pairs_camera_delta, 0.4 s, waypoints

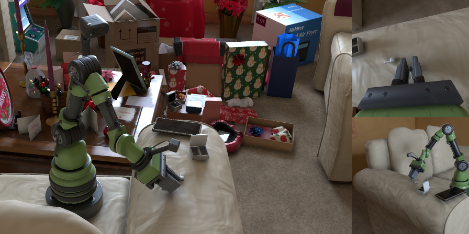R -9 173 1227, 70 60 39, 0 54 -84, 13. Camera 840, 5 -84 -54

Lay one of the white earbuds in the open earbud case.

position x=+7 y=-31 z=+8 rotation rx=-15.6 ry=-22.6 rz=-14.5 grip=-4
